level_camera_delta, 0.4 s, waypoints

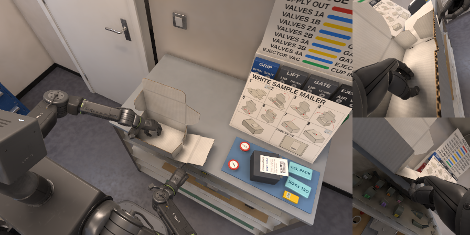R -24 1031 352, 27 88 39, 49 -48 72, 0, tips 27 66 79, 24 87 104, 4 33 53, -8 32 49, -19 31 46. L -167 1004 552, 2 100 1, -98 2 -18, 27, tips 13 -23 103, 17 -63 105, 3 -62 105, -11 -64 102, -23 -66 92. Base. Camera 1838, -4 84 55, 100 5 0

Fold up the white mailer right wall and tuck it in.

R504461505488462506500t500500500i501507498m500500500r500500500l500500500 L497509499500500502507t500507501i501501501m500500500l500500500 B500500500
